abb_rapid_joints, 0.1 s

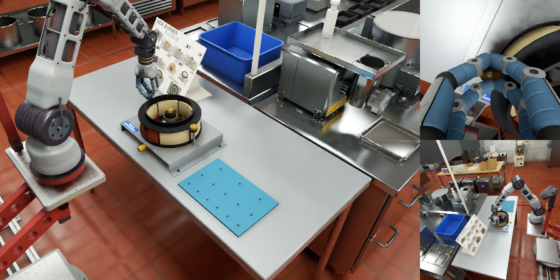R joints -17 27 116 1 37 76, 739 142 147, 0 1 -100, 49 -87 -1, 0, tips 20 -4 147, 18 5 146, -18 9 147, -18 0 144. Torso joints 432. Base. Camera 31 -988 1012, 52 55 -65, 74 -67 3
MoveAbsJ [-16.6,26.6,116.0,1.0,37.0,76.3], vmax, fine, tool0;
g_MoveTo 0.0;
Set_thumb [19.6,-4.5,146.7];
Set_index [18.4,4.9,145.9];
Set_middle [-18.4,8.9,147.2];
Set_ring [-18.4,-0.1,143.7];
Set_torso [431.9];
Set_base [0.0,0.0,0.0];

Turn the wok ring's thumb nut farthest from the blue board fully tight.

MoveAbsJ [-16.8,26.7,115.4,0.3,38.0,84.9], vmax, fine, tool0;
Set_thumb [18.3,18.5,133.2];
Set_index [18.4,-23.7,126.8];
Set_middle [-18.4,-25.1,126.0];
Set_ring [-18.4,23.9,127.5];
